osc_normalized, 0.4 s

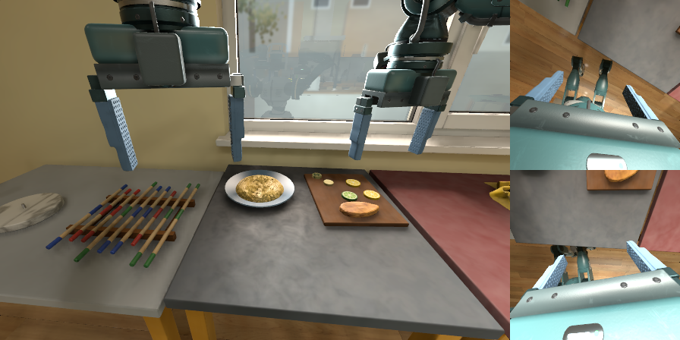R 391 -306 284, 0 0 -100, 0 -100 0, 110. L 352 16 318, 0 0 -100, 0 -100 0, 110. Base. Camera 119 -19 409, 87 -18 -45, -21 -98 0

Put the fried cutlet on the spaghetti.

[0.000, 0.000, 0.000, 0.000, 0.000, 0.000, -1.00, 0.000, 0.000, 0.000, 0.000, 0.000, 0.000, -1.00, 0.458, -0.256, 0.342]
